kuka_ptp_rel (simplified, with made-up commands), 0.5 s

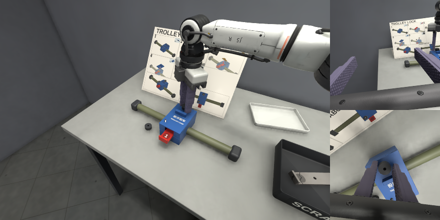R joints 100 16 -100 65 -78 88 121, 564 -99 885, 0 0 -100, -96 -29 0, 33. L joints -14 42 56 114 114 -70 139, 426 414 1057, 81 -58 -7, -58 -81 3, 128. Torso joints 278. Base. Camera 153 -4 1252, 73 -3 -68, -5 -100 0

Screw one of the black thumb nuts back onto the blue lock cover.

R: PTP_REL {A1 0.26, A2 0.19, A3 2.29, A4 0.14, A5 -1.08, A6 1.95, A7 -30.54}
